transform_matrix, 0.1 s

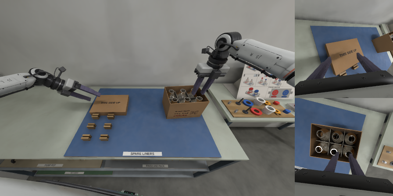R 604 -208 963, 3 5 -100, 24 -97 -4, 42. L 548 430 885, 36 -53 -77, -6 -84 54, 106. Base. Head 9 45. Camera 150 12 1333, 70 11 -71, 15 -99 0
right matrix: 0.970 0.240 0.032 0.604 0.238 -0.970 0.045 -0.208 0.042 -0.036 -0.998 0.963; gripper: 0.042
left matrix: 0.929 -0.065 0.364 0.548 0.148 -0.838 -0.526 0.430 0.339 0.542 -0.769 0.885; gripper: 0.106
base: 0.000 0.000 0.000
head: 0.154 0.787

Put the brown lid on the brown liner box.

right matrix: 0.958 0.270 0.093 0.599 0.255 -0.956 0.144 -0.155 0.128 -0.115 -0.985 0.975; gripper: 0.082
left matrix: 0.927 -0.063 0.369 0.548 0.151 -0.839 -0.522 0.430 0.342 0.540 -0.769 0.881; gripper: 0.112
